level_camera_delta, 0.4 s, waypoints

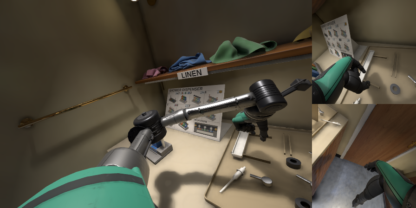R 371 345 -166, 0 100 0, 91 0 41, 96, tips 15 -12 123, 21 106 124, 4 106 125, -13 107 122, -28 104 102. L 293 319 383, 22 98 0, 3 -1 -100, 15, tips 15 -26 124, 15 -68 126, 6 -44 74, -10 -40 66, -21 -39 59. Base. Head 67 9. Camera 439, -8 27 96, 96 27 0

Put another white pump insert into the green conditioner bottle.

R500500500500500500500 L600528434500501519499t500500500i500500500m500500500r500500500l500500500 B500500500 E500500
